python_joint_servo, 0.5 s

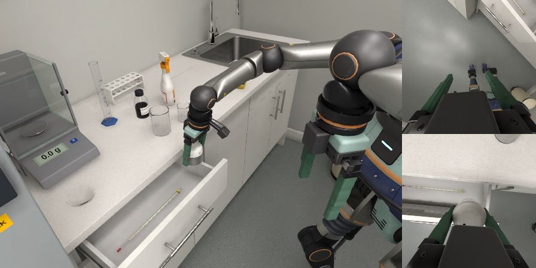R joints 81 29 -88 67 -108 83 -96, 583 -228 171, 15 -14 -98, -70 -71 -1, 61. L joints 111 37 -86 100 -70 103 -114, 411 150 392, 0 0 -100, 0 -100 0, 80. Torso joints 395. Camera 642 429 749, -11 -79 -60, -99 15 -3
right.servo_j([1.418, 0.504, -1.536, 1.168, -1.879, 1.454, -1.675])
right.gripper.move(0.061)
left.servo_j([1.934, 0.649, -1.505, 1.746, -1.228, 1.795, -1.995])
left.gripper.move(0.080)
torso.move(0.395)

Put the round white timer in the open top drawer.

right.servo_j([1.265, 0.433, -1.581, 0.994, -1.937, 1.264, -1.719])
right.gripper.move(0.051)
